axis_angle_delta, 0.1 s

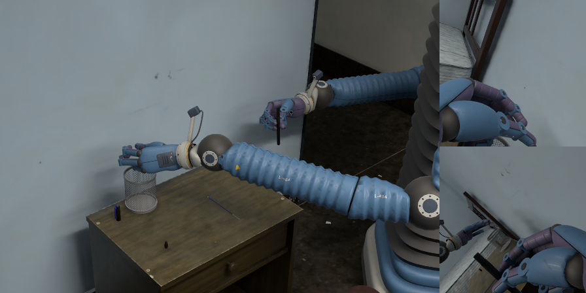R 589 -9 584, 9 100 -2, 99 -9 -6, 7, tips 15 31 144, 24 53 143, 6 53 142, -10 36 58. L 941 237 631, 59 -71 -38, -77 -64 0, 14, tips 20 -32 145, 24 -57 140, 6 -65 142, -9 -32 70. Camera 628 1658 1560, 6 -84 -54, -100 -9 2

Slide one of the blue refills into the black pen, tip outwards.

right position: 0.0 0.0 0.0; gripper: 0.0; thumb: 0.1 0.7 0.0; index: -0.1 -0.5 -0.2; middle: 0.0 -0.3 -0.1; ring: 0.0 0.0 0.0
left gripper: 2.1; thumb: -0.4 0.8 -0.1; index: 0.0 -0.1 0.1; middle: 0.0 0.2 0.0; ring: 0.0 0.0 0.0
